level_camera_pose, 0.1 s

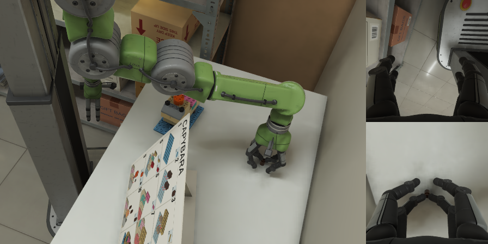R 293 983 625, -5 99 -13, -94 0 35, 26, tips 18 -21 147, 18 21 147, -18 10 144, -18 -10 144. L -289 1290 1083, -9 99 12, 8 13 -99, 126, tips 18 74 147, 18 -74 147, -18 -74 147, -18 74 147. Base. Camera 1815, 5 79 61, 100 -6 0
R573746406495599487406500535026t500500500i500500500m500500500r500500500 L428823521491599512508513401126t500500500i500500500m500500500r500500500 B500500500

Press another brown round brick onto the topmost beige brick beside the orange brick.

Rm500487494r500513494
